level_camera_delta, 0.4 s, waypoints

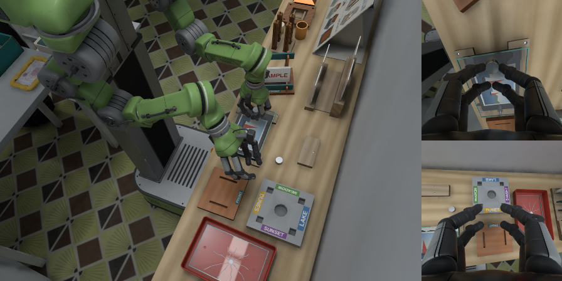R 18 796 367, 45 82 -35, -43 -15 -89, 32, tips 19 -24 147, 18 23 147, -18 24 147, -18 -23 147. L 48 934 645, -3 100 -5, 83 0 -56, 20, tips 19 18 147, 18 -18 147, -18 -8 143, -18 9 143. Base. Camera 986, -10 86 50, 99 11 0

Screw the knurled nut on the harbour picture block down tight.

R500500500500500500501t500501500i500500500m500500500r500500500 L493500512500594500486t500497499i500504499m500500499r500501500 B500500500
